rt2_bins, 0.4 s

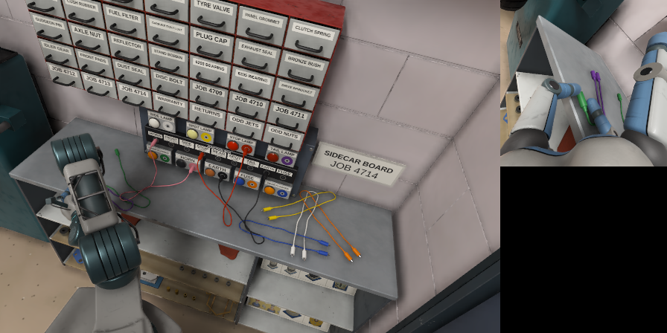R 457 461 716, 67 70 -24, 72 -69 0, 21, tips 0 -20 157, 124 0 138, 0 20 157, -124 0 139. Base. Camera -96 -232 1644, 70 12 -70, 30 -94 14

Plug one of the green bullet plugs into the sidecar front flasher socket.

0 128 128 130 119 135 129 222 128 128 128 128 128 128 128 128 128 128 128 128 128 128 128
